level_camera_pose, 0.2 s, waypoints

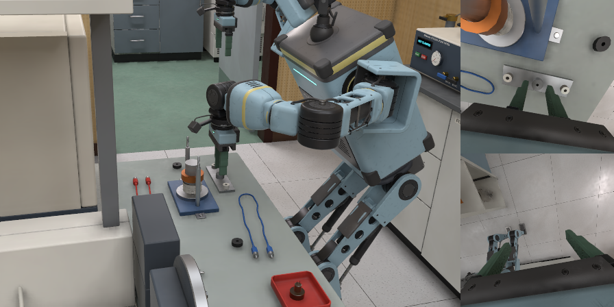R -5 501 2011, 0 100 0, -30 0 95, 110. L 2 677 1386, 0 100 -1, -28 0 96, 35. Base. Camera 716, 2 42 91, 100 -4 0
R499625753500600500470500595110 L501669596500600499472500596035 B500500500

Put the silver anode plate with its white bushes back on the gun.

L500673596500600500472500596035
